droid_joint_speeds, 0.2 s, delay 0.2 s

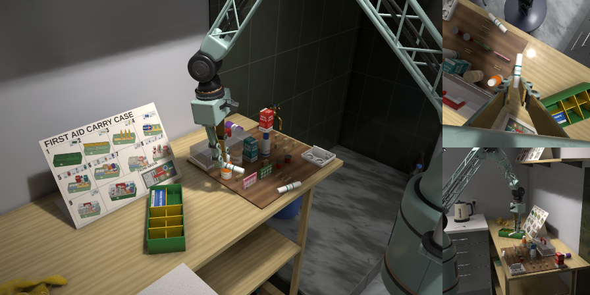R joints -26 38 109 -5 39 9, 656 288 147, -8 -10 -99, -37 93 -6, 18. Torso joints 165. Camera -123 1015 847, 62 -58 -52, -69 -73 0

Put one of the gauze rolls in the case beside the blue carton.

[-0.16, 0.15, -0.39, 0.08, 0.07, 1.49, 0.93, 0.000]
